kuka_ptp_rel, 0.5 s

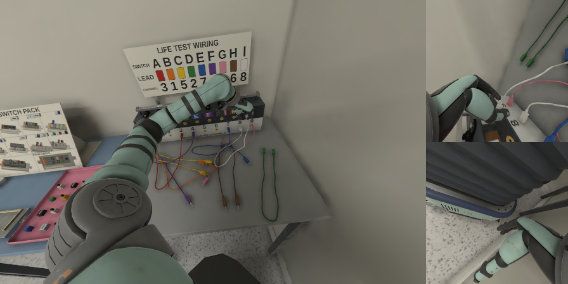R joints -16 13 -17 53 35 -22 -63, 57 -299 383, -21 -43 -88, 50 72 -47, 81, tips 13 -10 103, 18 89 104, 3 90 105. L joints 54 65 -27 89 98 -78 -13, 610 326 976, 28 22 -93, -58 81 1, 13, tips 13 -21 105, 13 -57 105, 5 -37 62. Torso joints 218. Base. Head 41 37. Camera 138 58 1346, 51 52 -69, 65 -76 -10

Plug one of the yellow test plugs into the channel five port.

L: PTP_REL {A1 -6.83, A2 4.34, A3 5.31, A4 3.13, A5 16.11, A6 -4.53, A7 -20.14}
L: GRIP(13.1)
